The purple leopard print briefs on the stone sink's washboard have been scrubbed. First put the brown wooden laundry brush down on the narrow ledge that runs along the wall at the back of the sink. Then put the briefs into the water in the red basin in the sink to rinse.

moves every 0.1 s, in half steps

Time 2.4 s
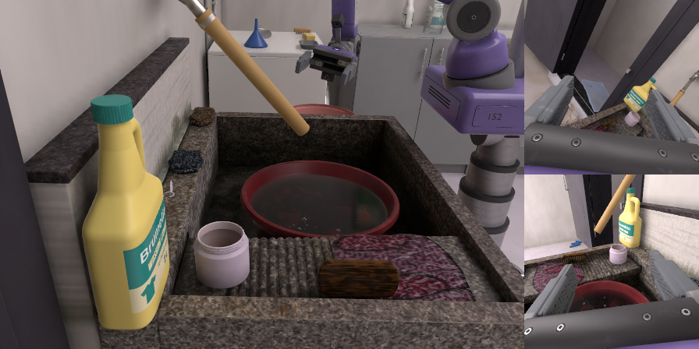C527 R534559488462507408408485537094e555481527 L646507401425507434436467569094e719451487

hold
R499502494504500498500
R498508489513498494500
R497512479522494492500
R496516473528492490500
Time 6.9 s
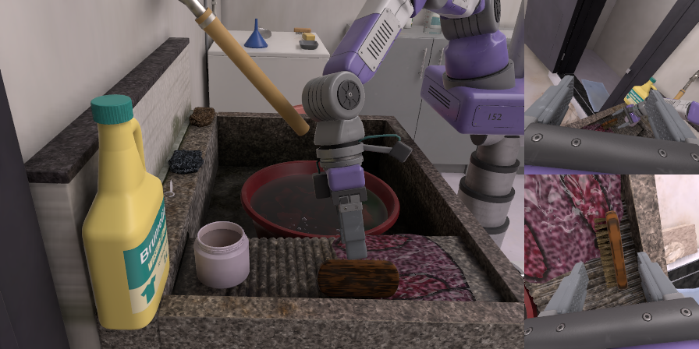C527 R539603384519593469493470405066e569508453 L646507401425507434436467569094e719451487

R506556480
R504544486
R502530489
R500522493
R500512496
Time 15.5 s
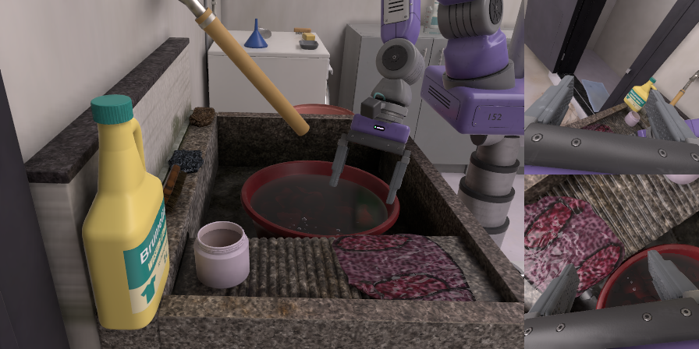C527 R548595413476591467409491541094e566479477 L646506401425507434436467569094e719452487

R564520420498508489500
R561520423498508489500
R554516435498506492500
R541510450497506493500
R523504472
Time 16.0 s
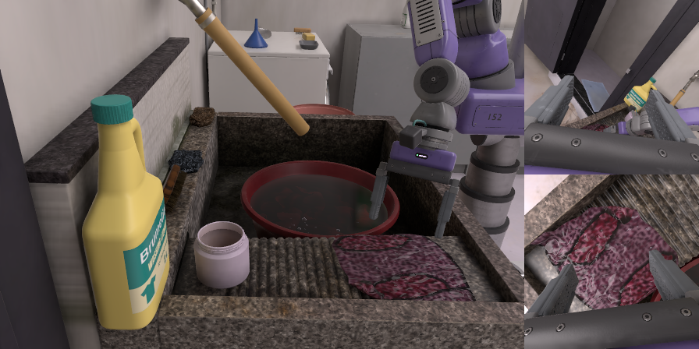C527 R562599396482592467412500547094e569487464 L646507401425507434436467569094e719452487

R505502492499500497500
R498500499
R499500502500500500500
R500500500
hold
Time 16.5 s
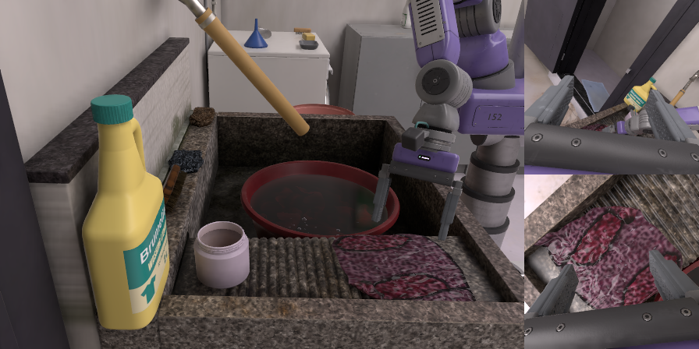C527 R562599396482593467412500547094e569488464 L646506401425507434436467569094e719452487

R498504499e493506503
R496524495
R493548488
R495560485
R496556488
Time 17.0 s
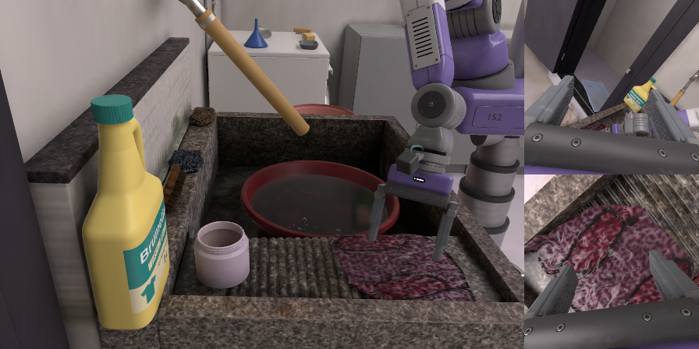C527 R561609393482593467412500547094e568495460 L646507401425507434436467569094e719452487

R497546493
R498536496500500500460
R498528499500500500460
R498520499500500500460
R500512500500500500460
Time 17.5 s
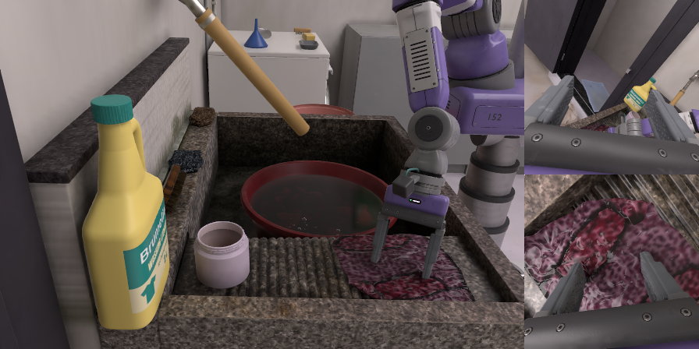C527 R561616392483593467412500547072e567502457 L646506401425507434436467569094e719452487

R498508503500500500460
R495506504502500501460
R495506504502500501460
R496506502502500501490
R498506503502500501490
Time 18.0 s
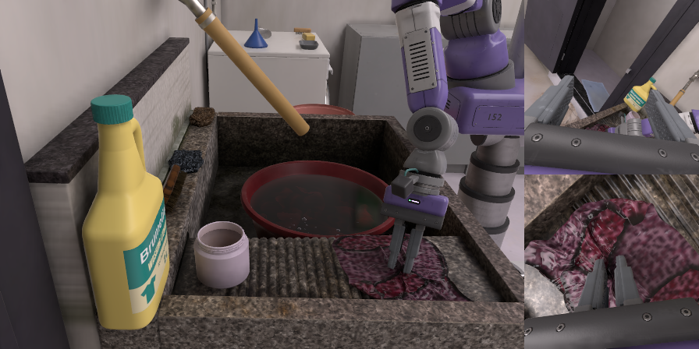C527 R561617392483593466412501547014e567502457 L646506402425507434436467569094e719452487

R498506503502500501493
R498506503502500501493
R501506503502500501490
R504506500500500500490
R499506502500502500492
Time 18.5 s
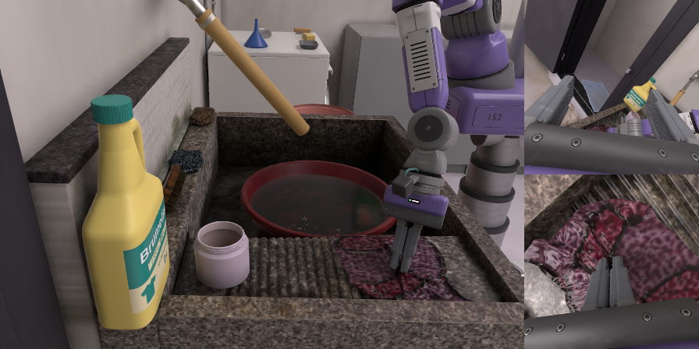C527 R561616392482592466412500547013e567502457 L646506402425507434436467569094e719452487

R499506502500500500495
hold
hold
hold
hold
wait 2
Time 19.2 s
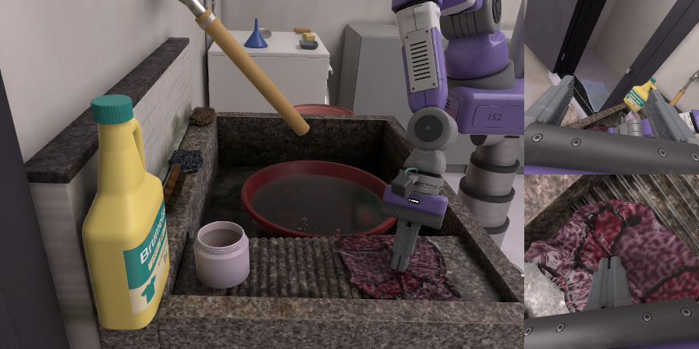C527 R560616392482592466412500547002e567502457 L646506402425507434436467569094e719452487

R502496501
R501486503
R501472503
R500460504500502500500
R499450509
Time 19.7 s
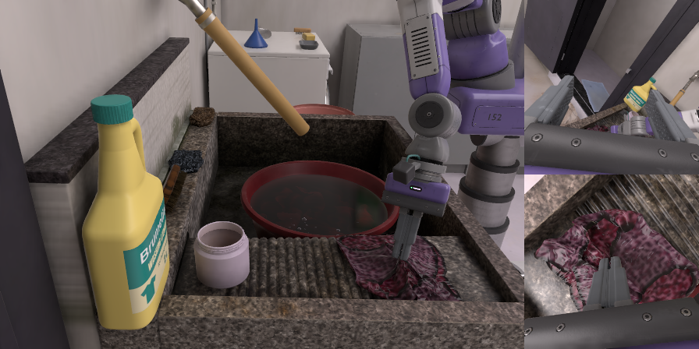C527 R560610393482592466412500547002e568498459 L646506401425507434436467569094e719452487

R496444517499502502500
R491436530496504502500
R487434542496506502500
R486444551496506502500
R486462548496506502500
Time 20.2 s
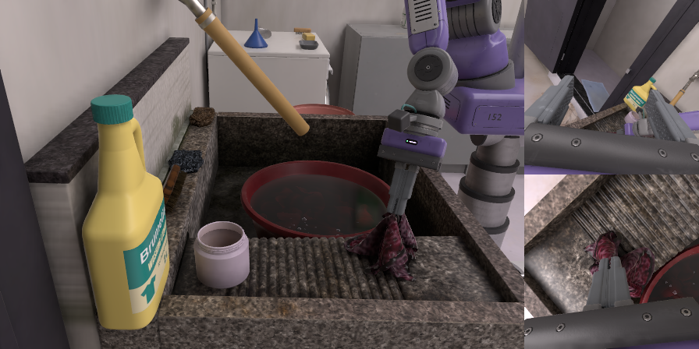C527 R558594403479591464414500551002e569483469 L646506402425507434436467569094e719452487

R491482530
hold
hold
R500500500
hold
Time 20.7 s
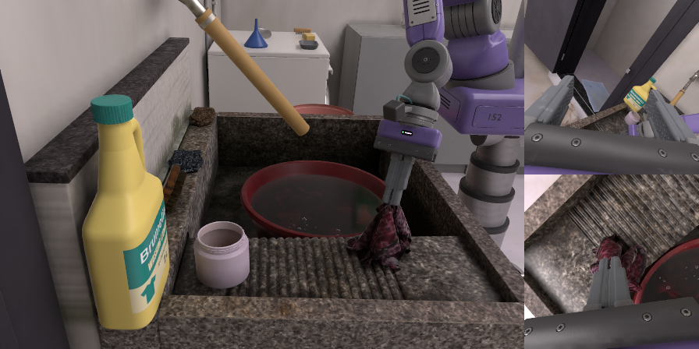C527 R557593406478591464414500552002e569480472 L646507401425507434436467569094e719452487

hold
hold
hold
hold
hold
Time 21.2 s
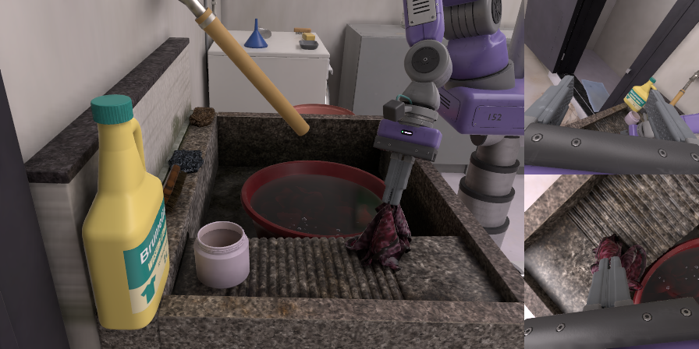C527 R557593406478591464414500552002e569480472 L646506401425507434436467569094e719452487

hold
hold
R491490530499504502500
R478480560498506503500
R468476584500508504500
R463482595502510504500
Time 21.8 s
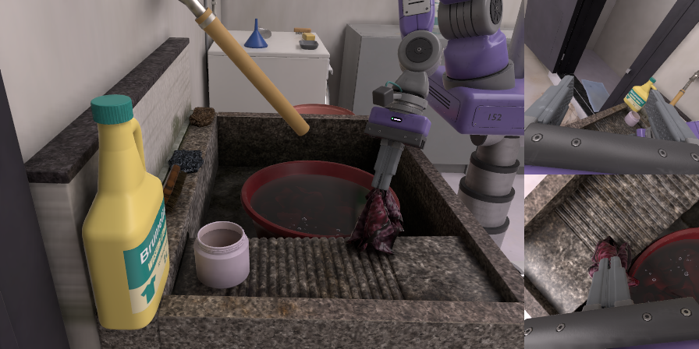C527 R554590414476590463416499554002e569475479 L646507401425507434436467569094e719452487

R460494600503510502500
R460508600504510500500
R461524598507510500500
R464536593508510498500
R470554588507510497500
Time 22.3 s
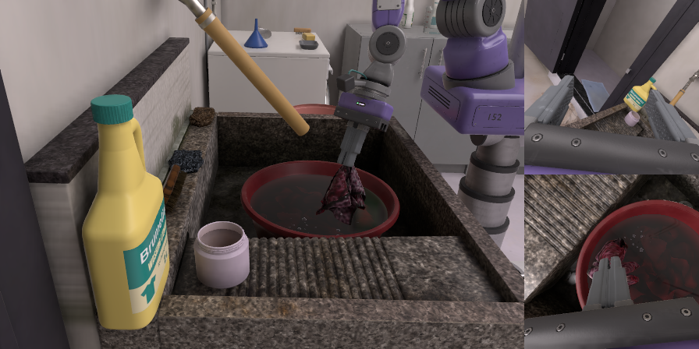C527 R543592440471591470421496561002e565472492 L646506402425507434436467569094e719452487

R475568579505510496500
R479578570503510495500
R483586560503508495500
R488592549502506497500
R491594540500506496500
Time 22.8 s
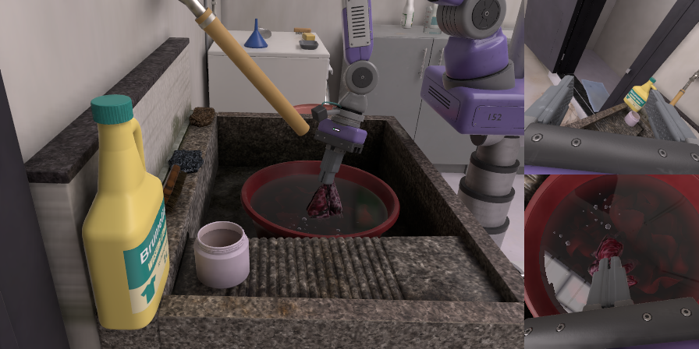C527 R537614460473593476427496568002e550489499 L646506401425507434436467569094e719452487

R494586527
R496574517501502498500
R497556508
R500540504
R502522501
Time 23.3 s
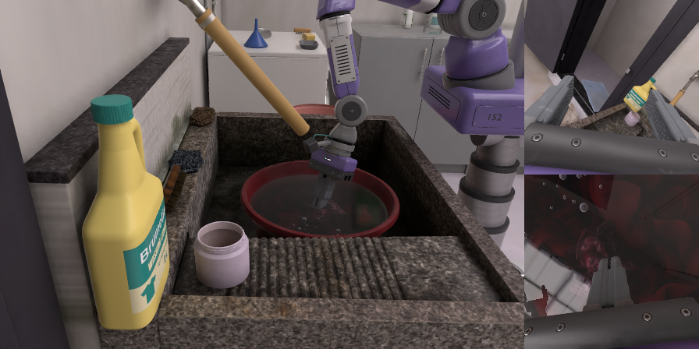C527 R536632465474594477428498569002e542507502 L646506401425507434436467569094e719452487

R500508500
hold
hold
R500500500500500500540
R500500500500500500540
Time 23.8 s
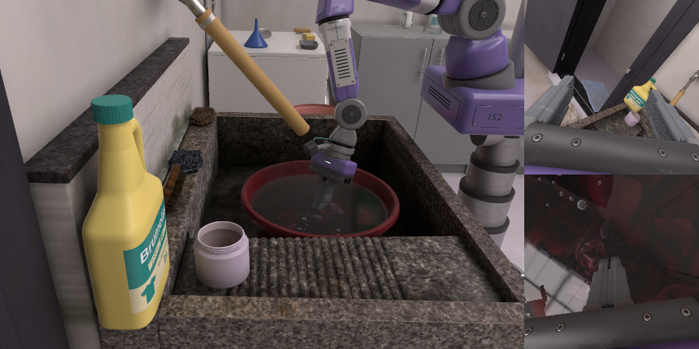C527 R536633465474594477428497569002e542508502 L646506401425507434436467569094e719452487

R500500500500502500540
R500500500500502500540
R501500498500500500531
hold
R500500500
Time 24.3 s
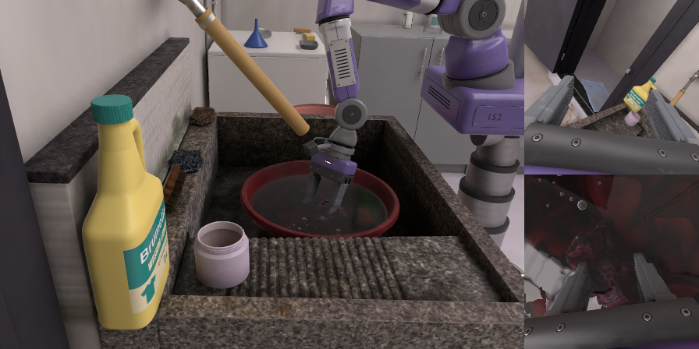C527 R536633464474594477428497570056e542508502 L646506401425507434436467569094e719452487

hold
R500496500
R501472498
R504446493498500499500
R508422484497498501500
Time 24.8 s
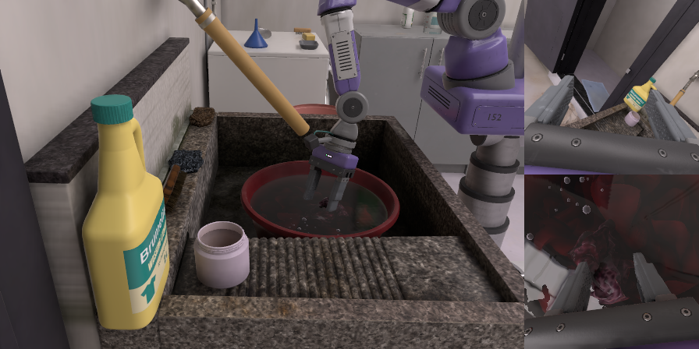C527 R536627464474594476428498570056e544502502 L646506401425507434436467569094e719452487

R515410474497498501500
R522408462496498502500
R528414453494496501500
R535424446494496501500
R539432439495496504500
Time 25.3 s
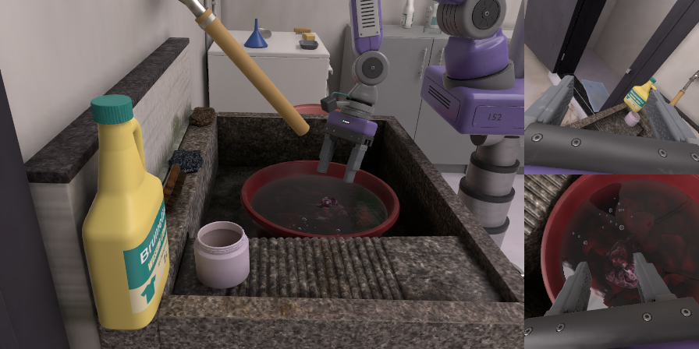C527 R543604454474592472426500568056e555481498 L646506401425507434436467569094e719452487

R541442436495494504500
R543452437496494502500
R536466447497496501500
R526478460497496501500
R514490478
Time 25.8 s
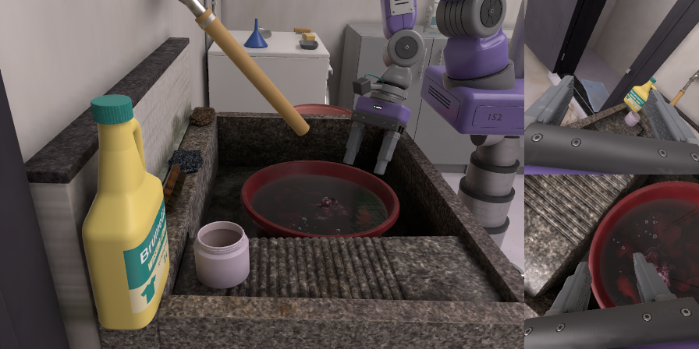C527 R553593439473591468423500564056e564473492 L646507401425507434436467569094e719452487

hold
hold
hold
hold
hold
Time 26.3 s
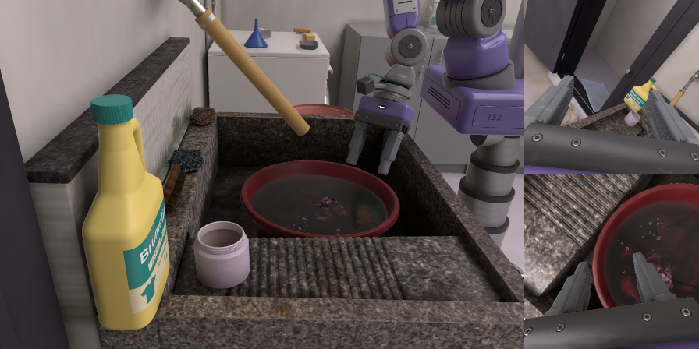C527 R553593438473591467423500564056e564473491 L646506401425507434436467569094e719452487

hold
hold
hold
hold
hold
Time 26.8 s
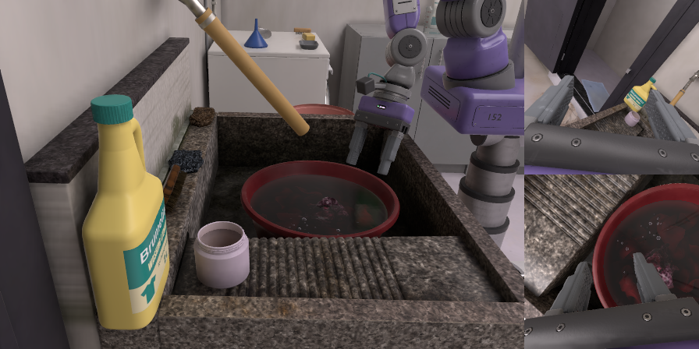C527 R553593438473591467423500564056e564473491 L646506401425507434436467569094e719452487

hold
hold
hold
hold
hold
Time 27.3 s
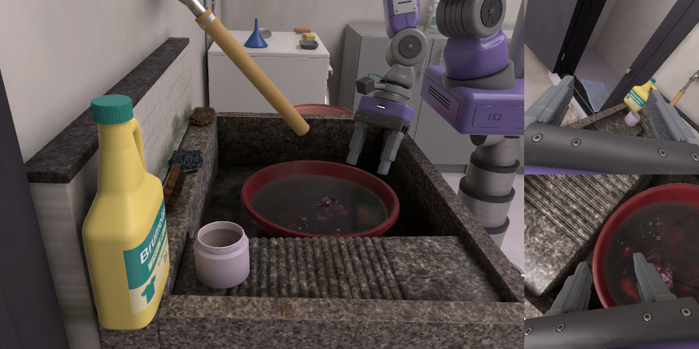C527 R553593438473591467423500564056e564473491 L646506401425507434436467569094e719452487

done
